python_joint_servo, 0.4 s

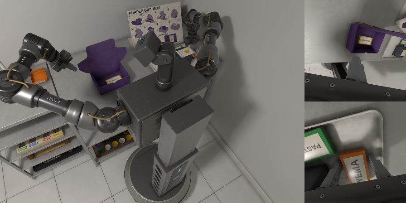R joints 101 52 -134 60 -71 24 -79, 501 -605 20, -14 0 -99, -6 -100 1, 66. L joints 119 47 -110 97 -63 38 -31, 538 257 245, -1 -50 -87, -1 -87 50, 0. Torso joints 720. Base. Camera -370 346 1091, 47 -33 -82, -54 -84 3
right.servo_j([1.768, 0.903, -2.336, 1.041, -1.236, 0.427, -1.382])
right.gripper.move(0.066)
left.servo_j([2.081, 0.826, -1.924, 1.698, -1.093, 0.666, -0.540])
left.gripper.move(0.000)
torso.move(0.720)
base.move(0.000, 0.000, 0.000)

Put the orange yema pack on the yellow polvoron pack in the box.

right.servo_j([1.769, 0.902, -2.336, 1.040, -1.238, 0.428, -1.383])
right.gripper.move(0.059)
